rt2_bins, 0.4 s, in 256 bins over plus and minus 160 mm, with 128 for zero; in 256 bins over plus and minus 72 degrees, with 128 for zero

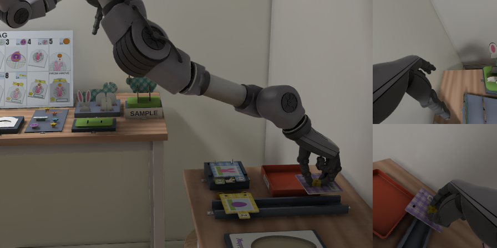R 413 -626 75, 3 3 -100, 82 -57 1, 16, tips 15 31 124, 22 63 125, 5 62 124, -12 42 58, -28 40 52. L 592 424 282, 0 0 -100, -100 0 0, 96, tips 15 12 123, 26 -105 124, 5 -106 125, -16 -106 122, -40 -102 103. Base. Camera -656 -1325 609, 65 69 -31, 73 -68 0

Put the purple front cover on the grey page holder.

0 130 115 105 128 128 128 251 128 128 128 128 128 128 128 128 128 128 128 128 128 128 128 128 128 128 128 128 128 0 128 128 128 128 128 128 128 128 128 128 128 128 128 128 128 128 128 128
